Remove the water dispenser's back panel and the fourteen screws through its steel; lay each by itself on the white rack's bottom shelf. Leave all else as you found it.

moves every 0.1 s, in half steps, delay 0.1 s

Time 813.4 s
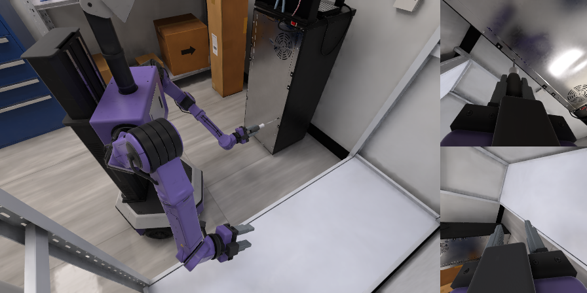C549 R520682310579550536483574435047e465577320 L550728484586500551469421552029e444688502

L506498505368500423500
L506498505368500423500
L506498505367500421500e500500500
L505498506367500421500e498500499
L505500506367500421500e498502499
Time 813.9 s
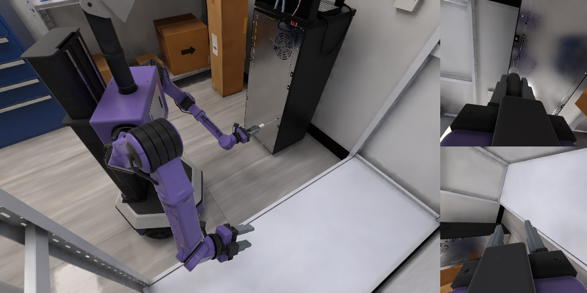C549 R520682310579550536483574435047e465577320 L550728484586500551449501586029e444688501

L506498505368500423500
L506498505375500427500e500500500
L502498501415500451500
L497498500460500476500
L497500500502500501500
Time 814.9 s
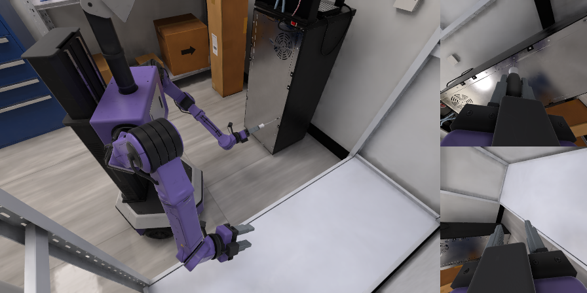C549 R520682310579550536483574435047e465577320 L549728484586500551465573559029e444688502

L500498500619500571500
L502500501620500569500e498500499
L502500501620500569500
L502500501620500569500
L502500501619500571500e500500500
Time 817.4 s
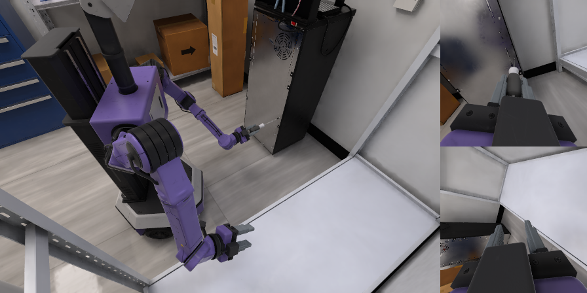C549 R520682310579550536483574435047e465577320 L549728485586500551543553427029e445687503

L503498502502500501500
hold
hold
L505498504460500476500e498502496
L506498505421500453500
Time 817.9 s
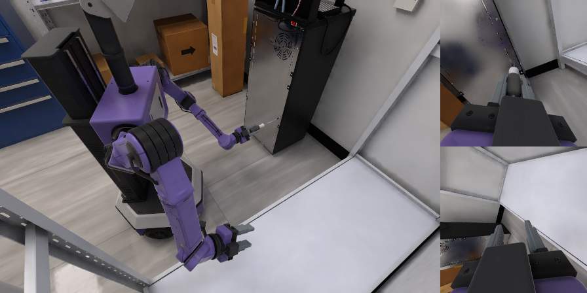C549 R520682310579550536483574435047e465577320 L549728485586500551542556429029e445687503

L506498505387500434500e499502494
L506498505375500427500e500502497
L506498505370500424500e500502497
L506498505368500423500e500502500
L506500505367500421500
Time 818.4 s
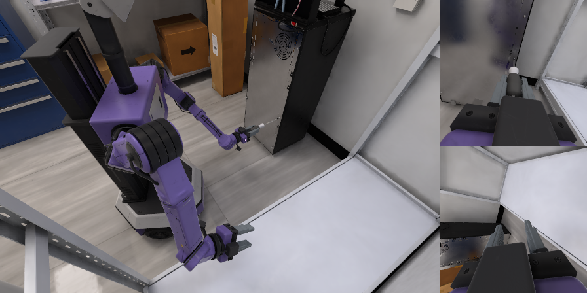C549 R520682310579550536483574435047e465577320 L549728484586500551551484415029e444687502

L505500506367500421500
L505500506367500421500e500500500
L505498506368500423500e498500499
L506498505368500423500e497502498
L506498505368500423500e498500499
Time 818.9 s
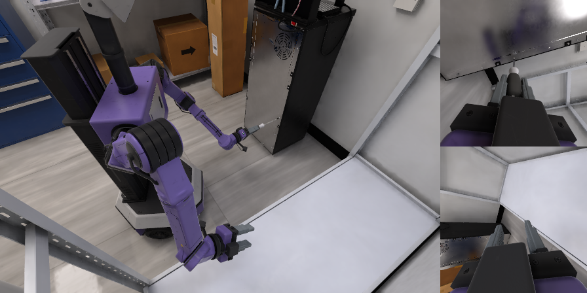C549 R520682310579550536483574435047e465577320 L549728484586500551519407468029e444688502

L506500505367500421500
L505500506367500421500
L505498506367500421500e500500500
L505498506368500423500e498502499
L506498505368500423500e498502499
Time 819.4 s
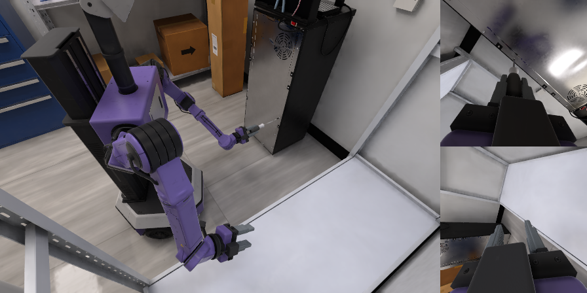C549 R520682310579550536483574435047e465577320 L549728484586500551469421552029e444688502

L506498505367500421500e501500498
L506498505366500423500e501500498
L506498505367500421500e501500498
L506498505368500423500e501500498
L506500505368500423500e503500500
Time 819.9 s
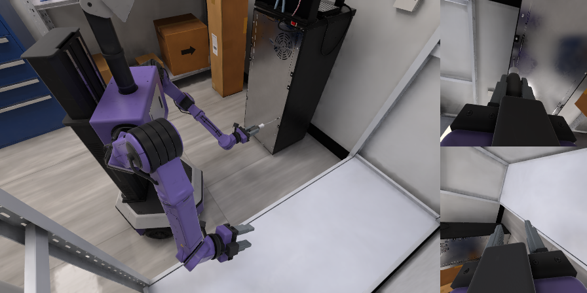C549 R520682310579550536483574435047e465577320 L549728484586500551449511585029e443688501

L506498505368500423500e502498501
L506498505375500427500e502498501
L500498503413500450500
L497500500460500476500
L497500500502500501500
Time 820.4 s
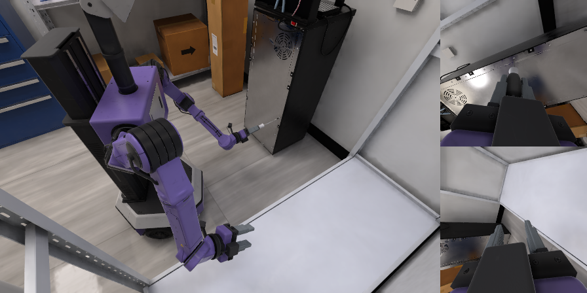C549 R520682310579550536483574435047e465577320 L549728484586500551475588541029e443688501

L498500499530500517500
L498500499560500536500e498500499
L498500499587500550500
L500500500606500562500e497502500
L500500500614500567500
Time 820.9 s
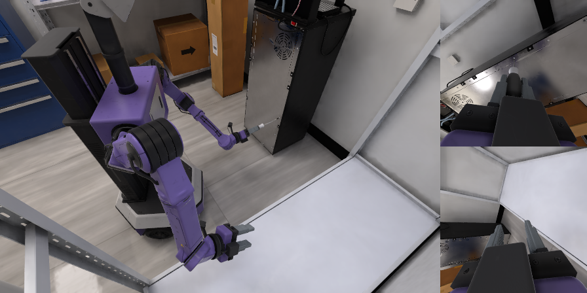C549 R520682310579550536483574435047e465577320 L549728484586500551465573559029e443688501

L500500500617500570500
L502500501619500571500e499498502
L500500503622500570500
L500500503622500570500e497500498
L502500501621500572500
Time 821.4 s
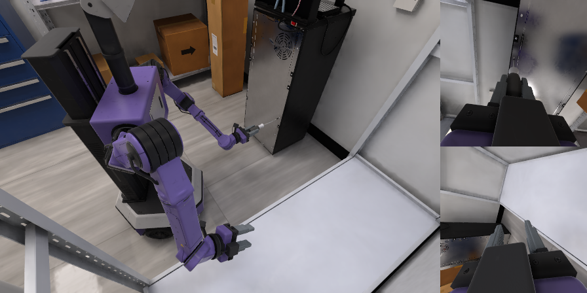C549 R520682310579550536483574435047e465577320 L549728484586500551449489585029e443688502

L500498500619500571500
L498498499619500571500e500500500
L500500500620500569500
L499500502622500570500e498502499
L502500501622500570500
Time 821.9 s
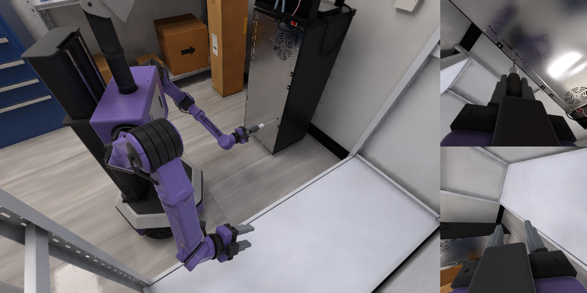C549 R520682310579550536483574435047e465577320 L549728484586500551476412541029e443688502

L500498500622500570500e500502500
L500498500620500569500
L502500501620500569500e500500500
L500500500620500569500
L500500500622500570500e500500497
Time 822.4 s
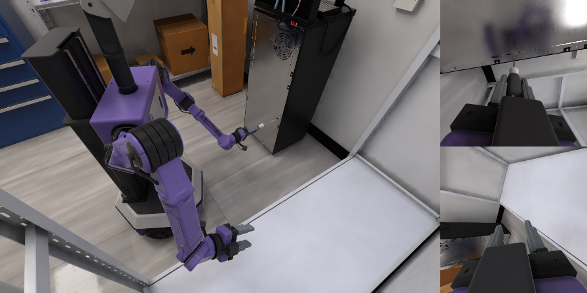C549 R520682310579550536483574435047e465577320 L549728484586500551523410462029e443688502

L500498500622500570500
L500498500622500570500
L502498501620500569500e500500500
L500500500620500569500
L502500501617500567500
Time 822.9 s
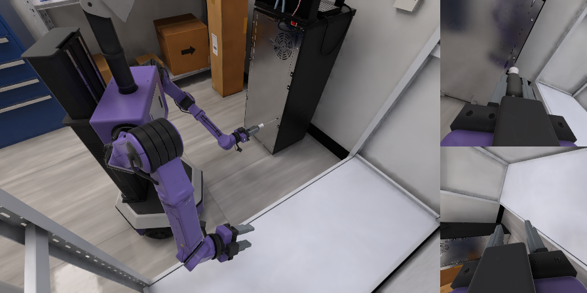C549 R520682310579550536483574435047e465577320 L549728484586500551551485415029e444688502

L503498502595500556500
L506498505570500540500e501500498
L505498504540500524500
L505500504
L505500504508500503500
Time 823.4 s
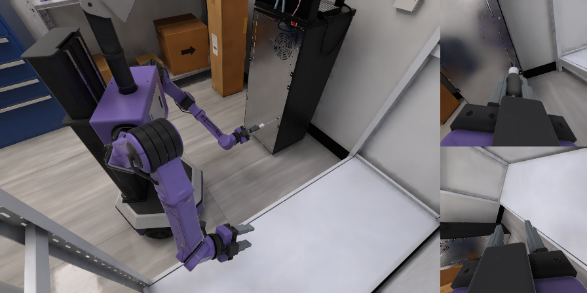C549 R520682310579550536483574435047e465577320 L549728484586500551543553427029e444688502

hold
hold
hold
L505498504467500481500
L506498505434500462500
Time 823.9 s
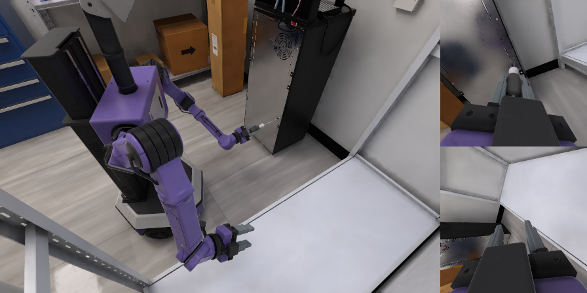C549 R520682310579550536483574435047e465577320 L549728484586500551542556429029e444688502

L506498505408500446500e503500500
L506500505398500439500
L506500505392500437500
L505500506391500436500e500500500
L505498506391500436500e498500499
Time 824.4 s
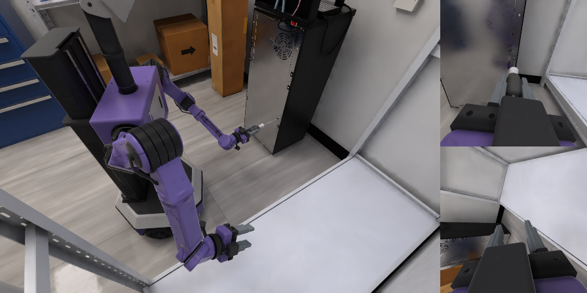C549 R520682310579550536483574435047e465577320 L549728484586500551551498414029e444688501

L505498506397500438500e498502499
L506498505424500455500
hold
hold
hold
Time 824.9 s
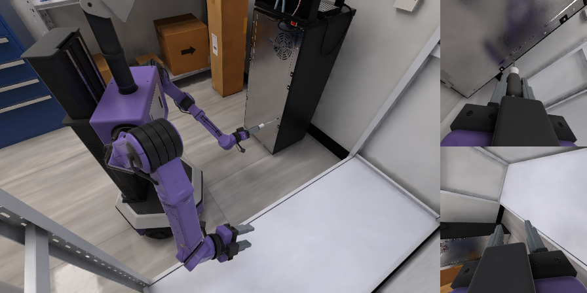C549 R520682310579550536483574435047e465577320 L549728484586500551539434435029e444688501

hold
hold
L499500502
L490500497498500499500
L471500486
L455498473505500504500
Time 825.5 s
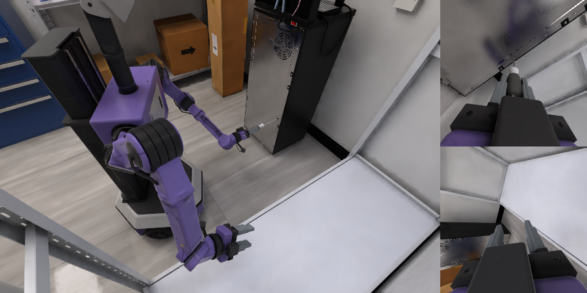C549 R520682310579550536483574435047e465577320 L549728484586500551538432437029e443688502

L460498476538500522500e477508501
L478500486576500542500e485506497
L495500496606500559500e494504495
L500500500614500565500
L502498501587500550500
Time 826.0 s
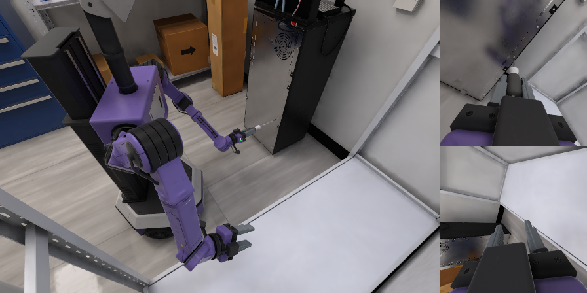C549 R520682310579550536483574435047e465577320 L543728481586500551547462421029e440689502

hold
L500500500521500512500
hold
hold
hold
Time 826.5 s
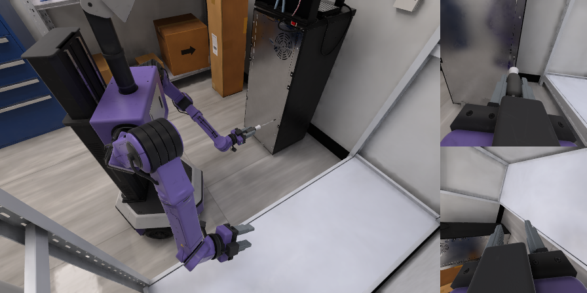C549 R520682310579550536483574435047e465577320 L543728481586500551551505414029e440689502

L500498500
R500492500e500492500 L500492500e498494496
R500480500e500480500 L500480500e498482496
R500464500e500464500 L500464500e500464497
R500448500e499450502 L500446500e500452500
R500434500e497438508 L500432500e499442504
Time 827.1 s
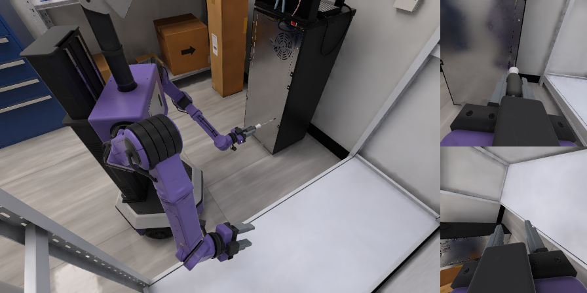C549 R520679310579550536483574435047e465575320 L543724481586500551551505414029e440687502

R500430500e497434508 L500430500e499440504
R500434500e498438503 L499434502e500440503
R500438500e499440502 L500436500e500440503
R498442499e500442500 L500440500e500442500
R498442499e500442500 L500442500e501442498
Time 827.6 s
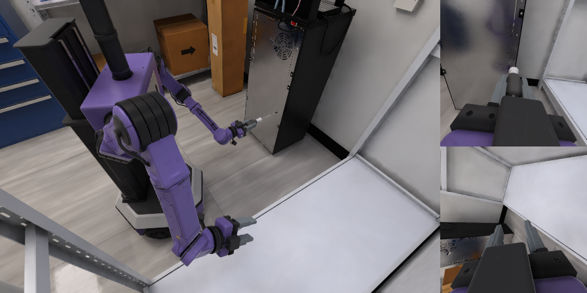C549 R520666310579550536483574435047e465562321 L543711481586500551551505414029e440675503

R500442500e500442500 L500442500e501442498
R500442500e500442500 L500442500e501442498
R500444500e501444498 L500442500e501442498
R500442500e501442498 L500442500e501442498
R500448500e502446494 L500448500e501442496
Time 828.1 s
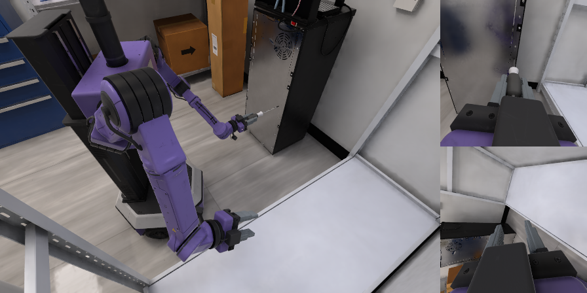C549 R520654310579550536483574435047e465551322 L543700481586500551551505414029e440664503

R500458500e504456491 L500458500e500448493
L500474500
hold
hold
hold
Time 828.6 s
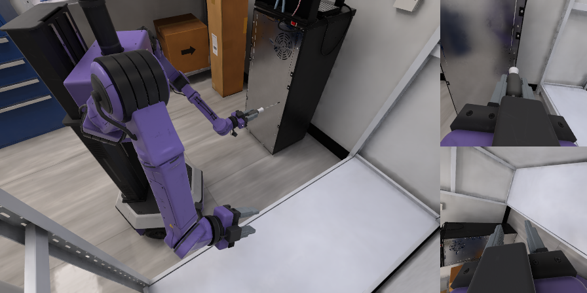C549 R520648310579550536483574435047e465543320 L544694481586500551551505414029e440655502

hold
L503490502
L509480504e518486516
L513472507e525480523
L510478507e523480519
hold
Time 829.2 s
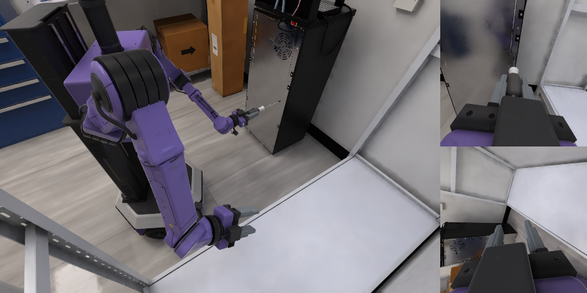C549 R520648310579550536483574435047e465543320 L545691482586500551551505414029e442653504

hold
hold
hold
L513498507
L525498513
L528498515
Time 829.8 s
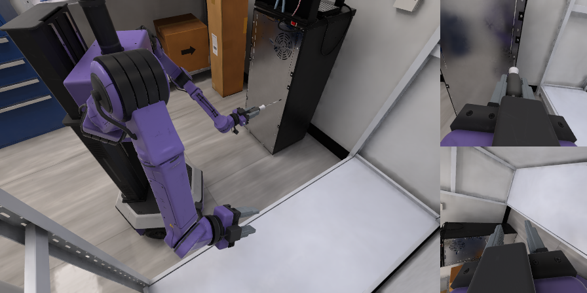C549 R520648310579550536483574435047e465543320 L545690482586500551551505414029e443652505

L525498513
L517498510
L511498505
L508498503
L505498504
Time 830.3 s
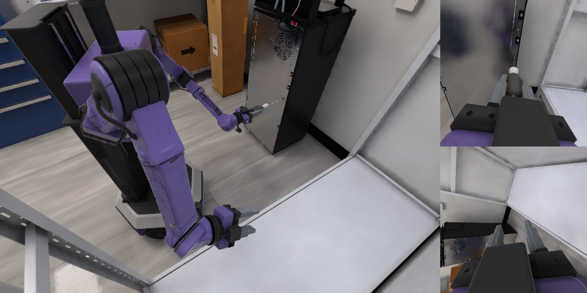C549 R520648310579550536483574435047e465543320 L550690485586500551551505414029e446651505

L503498502
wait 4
L500500503
hold
hold
L503500502
L505500504
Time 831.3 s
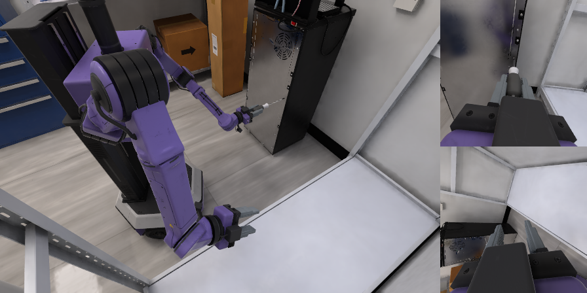C549 R520648310579550536483574435047e465543320 L551690485586500551551505414029e446650505

L506498505494500495500
L508498506462500478500
L510498507430500460500e500504497
L510498507433500459500
hold
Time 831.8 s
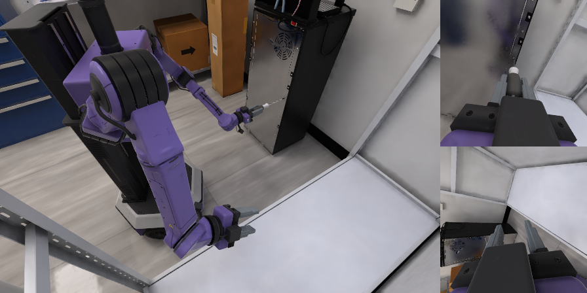C549 R520648310579550536483574435047e465543320 L551689485586500551550481416029e446651505

hold
hold
L508498506497500498500
hold
hold
L508498506460500476500
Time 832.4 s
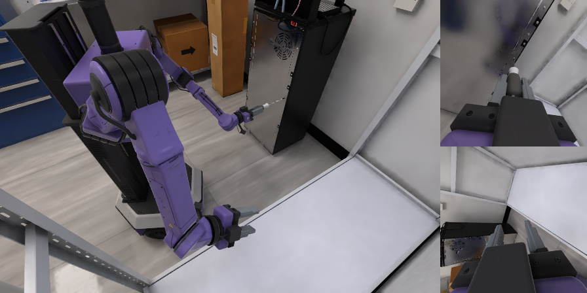C549 R520648310579550536483574435047e465543320 L551690485586500551548466419029e446651504

L508498506422500454500
L508498506391500436500e500502497
L508498506378500427500e498504496
L506498505372500425500e495504496
L506498505372500425500e497502498
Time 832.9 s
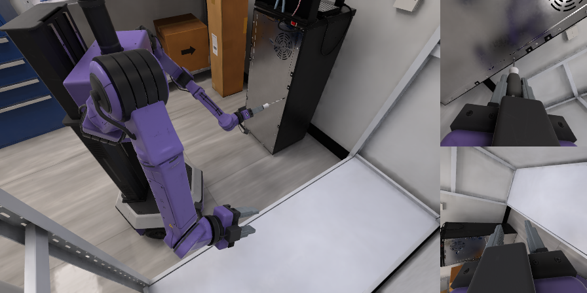C549 R520648310579550536483574435047e465543320 L551690485586500551532422447029e446651504

L506498505372500425500e498500499
L508500506372500425500e501500498
L508500506372500425500e501502498
L508500506372500425500e500502500
L508498506372500425500e498502499
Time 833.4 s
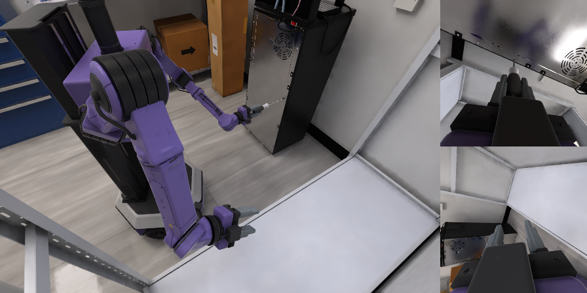C549 R520648310579550536483574435047e465543320 L551690485586500551483406529029e445652504

L506500505372500425500e500500497
L505500504372500425500e500500497
L505500504370500424500
L505500504370500424500
L505500504370500424500e498502499
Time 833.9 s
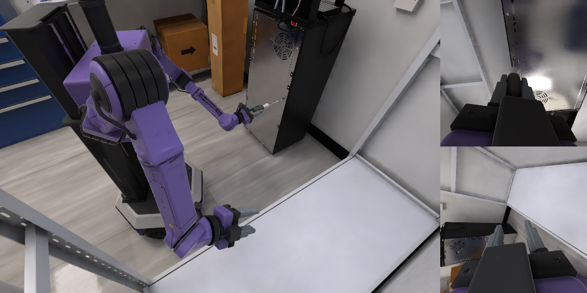C549 R520648310579550536483574435047e465543320 L551689485586500551450478584029e444652503

L505498504372500425500
L505498504372500425500
L505498504370500424500e498502496
L503500502379500428500
L500500500417500450500
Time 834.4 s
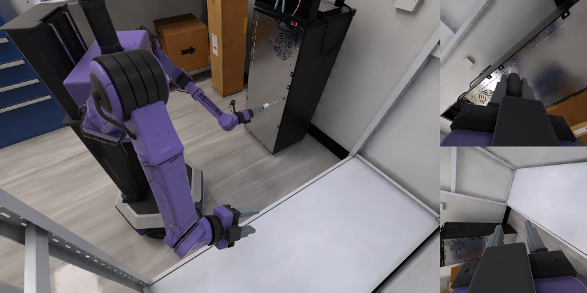C549 R520648310579550536483574435047e465543320 L551689485586500551464571560029e444653503

L497498498464500479500
L495498496503500502500
L497498498530500517500
L498500499561500534500e498502499
L500500500589500551500
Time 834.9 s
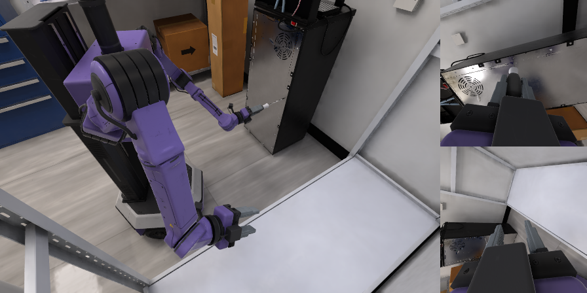C549 R520648310579550536483574435047e465543320 L550689485586500551477590538029e444653503

L500500500608500563500e497502500
L498500499614500567500
L500498500619500568500
L500498500620500569500e502498501
L500498500620500569500
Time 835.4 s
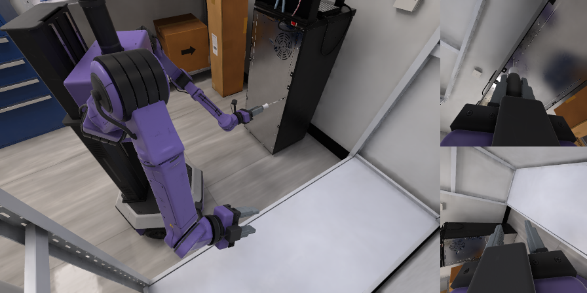C549 R520648310579550536483574435047e465543320 L550690485586500551451531582029e444653503

L499500502620500569500e497500500
L500500500620500569500
L500500500622500570500
L500500500621500572500e500500503
L500500500621500572500
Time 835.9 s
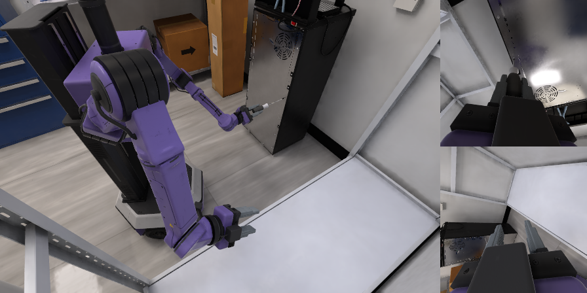C549 R520648310579550536483574435047e465543320 L550689485586500551459441569029e444652504

L500500500619500571500
L500498500620500569500e502498501
L500498500620500569500
L500498500622500570500e498500499
L500500500622500570500
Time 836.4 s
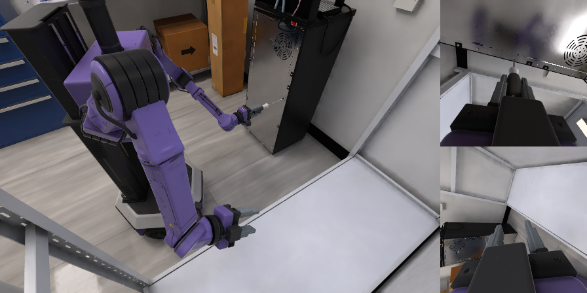C549 R520648310579550536483574435047e465543320 L550689485586500551501400498029e445652504

L500500500621500572500
L500500500619500571500e502498501
L500498500619500571500
L500500500620500569500
L500498500622500570500e502498501
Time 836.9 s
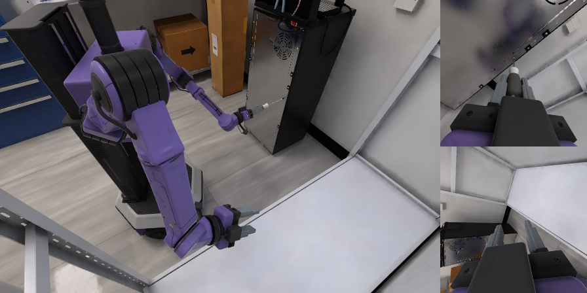C549 R520648310579550536483574435047e465543320 L550690485586500551543445429029e445652504

L499500502622500570500
L499500502616500569500
L503500502595500556500e502498501
L505498504568500539500
L506498502541500522500
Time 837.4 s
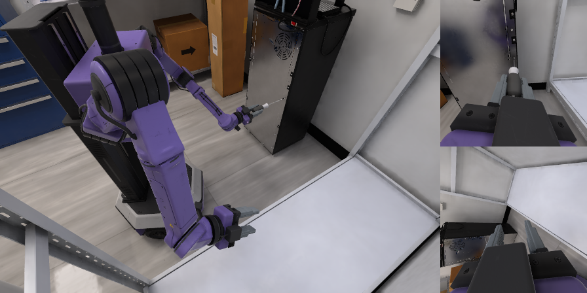C549 R520648310579550536483574435047e465543320 L550690485586500551549526417029e446651505

L503498502
hold
hold
L502498501500500500500
hold
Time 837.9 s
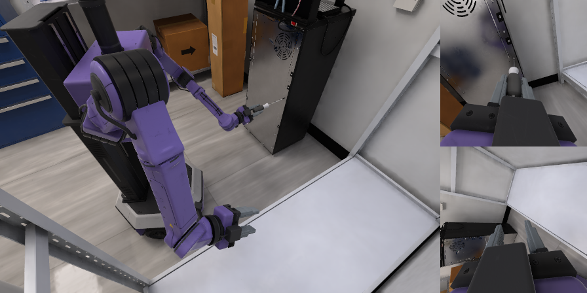C549 R520648310579550536483574435047e465543320 L551690485586500551544552426029e446651505

hold
L503500502
L505500504494500495500
L505500504466500478500
L506498505435500460500e500502497
L506498505408500446500e497502498
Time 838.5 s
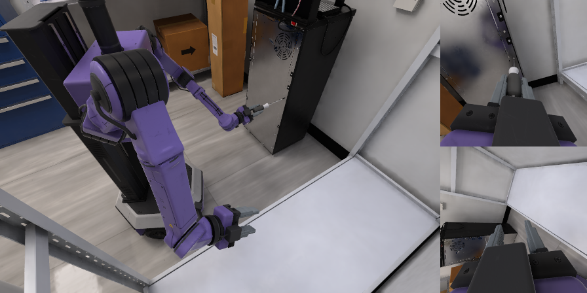C549 R520648310579550536483574435047e465543320 L551690485586500551545547424029e446651505

L506498505394500438500e497502498
L506498505389500435500e498502499
L506500505387500434500e498502499
L506500505389500432500e498502499
L506500505387500434500e498500499
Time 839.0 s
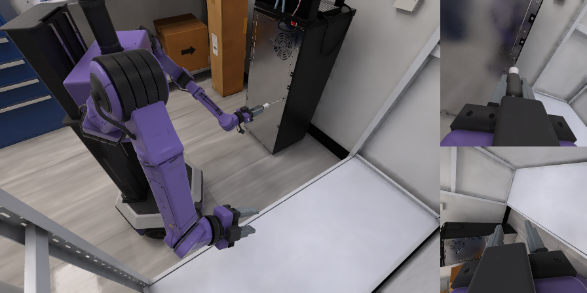C549 R520648310579550536483574435047e465543320 L551689485586500551550481416029e445652504

L506498505389500435500
L506498505394500438500
L506498505422500454500
L506498505454500472500
hold
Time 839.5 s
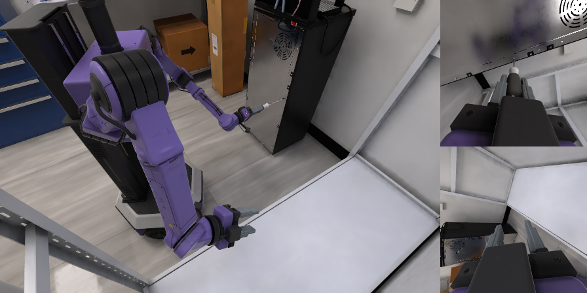C549 R520648310579550536483574435047e465543320 L551689485586500551523411461029e445652504

hold
hold
hold
L505500506460500476500e496502499
L505500506422500454500e496504499
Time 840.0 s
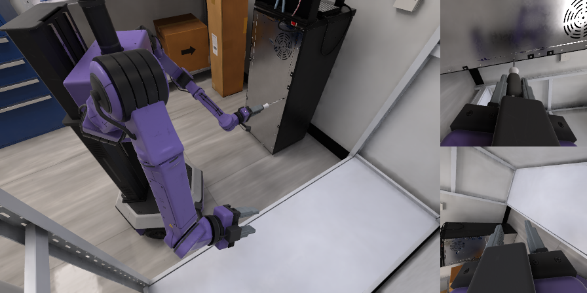C549 R520648310579550536483574435047e465543320 L551689485586500551519407469029e445652504

L505500506392500435500e496504499
L506498505379500428500e498502499
L506498505373500426500e498500499
L506498505372500425500e498500499
L506498505372500425500e498500499
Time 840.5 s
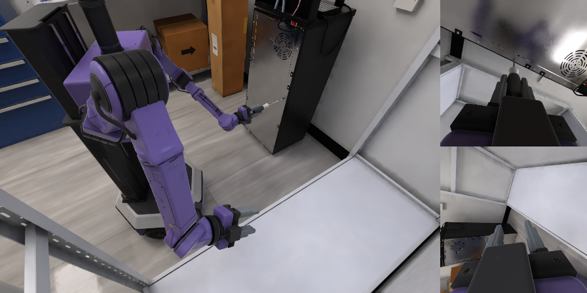C549 R520648310579550536483574435047e465543320 L551690485586500551481407531029e444652503

L506500505373500423500e500502497
L506500505372500425500e500500497
L506500505372500425500e500500497
L506498505372500425500
L506500505372500425500
